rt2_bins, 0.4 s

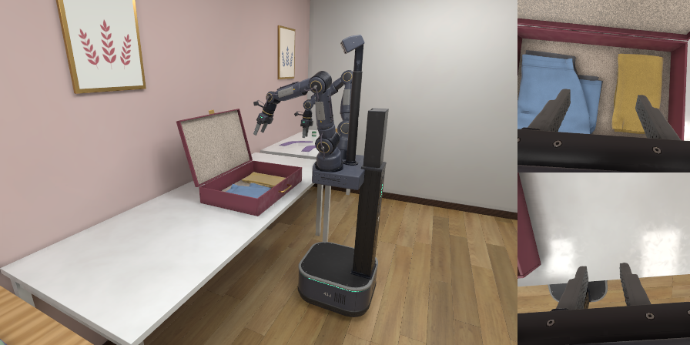R 367 -256 1052, 9 0 -100, 0 -100 0, 38. L 469 243 1158, 44 0 -90, 0 -100 0, 80. Base. Camera -432 1855 1501, 47 -83 -31, -87 -49 -2

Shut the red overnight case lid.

0 128 128 128 128 128 128 166 175 135 174 128 96 128 70 128 128 128
